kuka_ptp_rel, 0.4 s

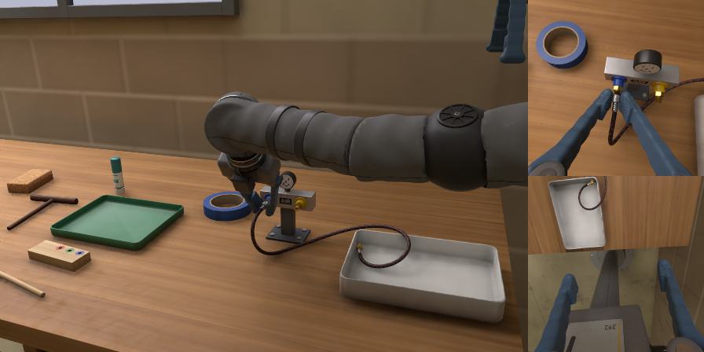R joints 118 33 -74 118 -101 131 -137, 327 -94 375, 0 0 -100, 5 -100 0, 124. L joints 79 4 -68 29 -108 90 -102, 727 -11 89, 3 -57 -82, -100 6 -8, 12. Camera 446 814 485, 30 -88 -36, -95 -31 -3

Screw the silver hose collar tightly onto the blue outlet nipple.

R: PTP_REL {A1 -0.03, A2 0.09, A3 -0.08, A4 -0.05, A5 -0.04, A6 -0.01, A7 -0.16}
L: PTP_REL {A1 -5.19, A2 8.94, A3 1.44, A4 21.57, A5 -3.82, A6 -11.89, A7 11.61}
L: GRIP(0.0)
